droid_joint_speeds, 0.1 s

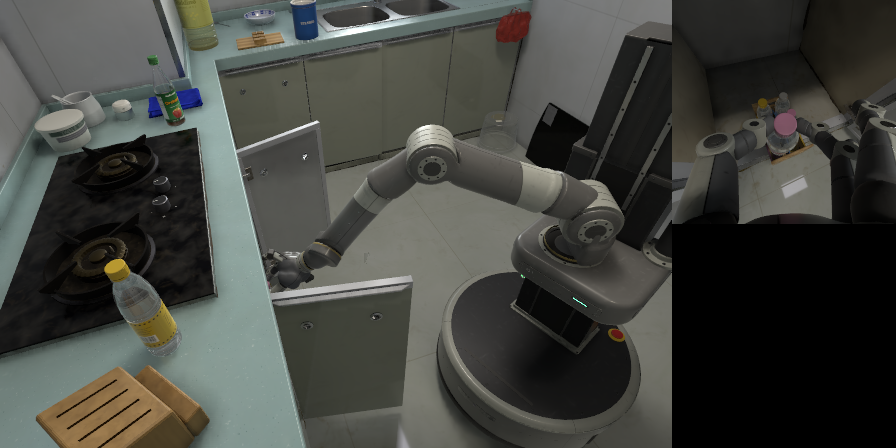R joints 45 61 0 86 9 -19 89, 630 -588 504, 52 -56 -65, -71 -70 4, 23, tips 0 -23 175, 30 96 176, 0 23 177, -30 100 175. Torso joints 448. Base. Camera 897 215 1480, -42 -61 -68, -78 62 -8

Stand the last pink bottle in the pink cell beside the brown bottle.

[-0.04, 0.18, -0.02, -0.21, 0.03, 0.03, -0.01, 0.95, 0.000, 0.000, 0.000, 0.000, 0.000, 0.000, 0.000, 0.000, 0.000, 0.000, 0.000, 0.000, -0.001, 0.000, 0.000, 0.00]
